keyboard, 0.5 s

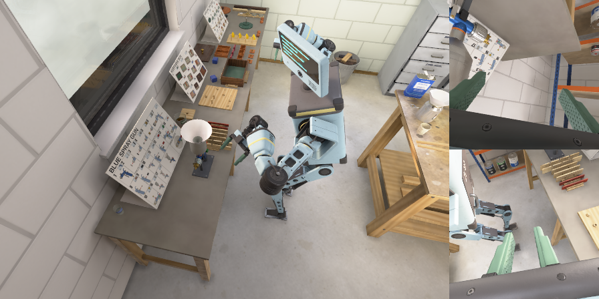R 357 914 1445, -24 67 -70, -95 -1 32, 30. L 29 988 720, -67 60 -44, 55 -1 -84, 110. Base. Camera 2079, 0 79 61, 100 -1 0

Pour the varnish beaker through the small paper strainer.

B -2 -18 0.1
